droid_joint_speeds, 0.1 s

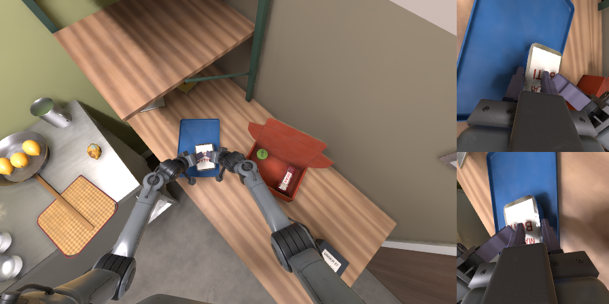R joints 23 -11 -30 42 -20 -27 41, 528 138 51, 36 55 -75, 25 -83 -49, 34. L joints -4 8 -2 80 -24 -33 51, 507 208 50, 60 -27 -75, 25 -83 49, 35. Torso joints 622. Base. Camera 215 9 929, 36 6 -93, 16 -99 0

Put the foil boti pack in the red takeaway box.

[-0.04, 0.02, 0.00, 0.15, -0.02, -0.10, 0.03, 0.64, -0.03, 0.00, 0.01, 0.10, -0.03, -0.07, 0.03, 0.64, 0.001, 0.000, 0.000, 0.00]
